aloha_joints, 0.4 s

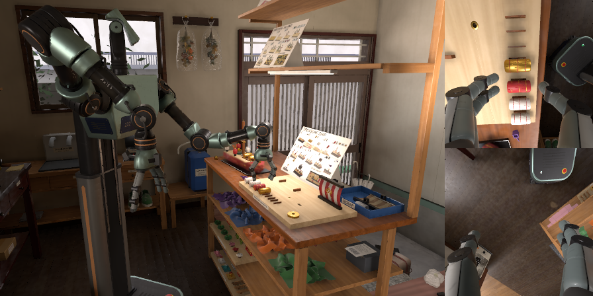R joints -28 137 122 116 -43 -57, 411 -362 242, 0 0 -100, 0 100 0, 126, tips 0 -75 146, 12 74 147, -12 74 147. L joints 35 11 72 10 -107 32, 586 319 98, -1 -1 -100, -82 -57 1, 66, tips 0 42 146, 12 -41 147, -12 -41 147. Torso joints 761. Base. Camera 920 -1077 593, -35 91 -24, 93 36 -1
[0.610, 0.189, 1.256, 0.170, -1.874, 0.554, 0.52, 0.000, 0.042, 0.146, 0.012, -0.041, 0.147, -0.012, -0.041, 0.147, -0.488, 2.383, 2.128, 2.025, -0.742, -1.003, 1.00, 0.000, -0.075, 0.146, 0.012, 0.074, 0.147, -0.012, 0.074, 0.147, 0.761, 0.000, 0.000, 0.000]

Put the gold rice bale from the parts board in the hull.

[0.642, 0.139, 1.191, 0.114, -1.831, 0.638, 0.52, 0.000, 0.041, 0.146, 0.012, -0.041, 0.147, -0.012, -0.041, 0.147, -0.486, 2.381, 2.128, 2.024, -0.743, -1.003, 1.00, 0.000, -0.075, 0.146, 0.012, 0.074, 0.147, -0.012, 0.074, 0.147, 0.761, 0.000, 0.000, 0.000]
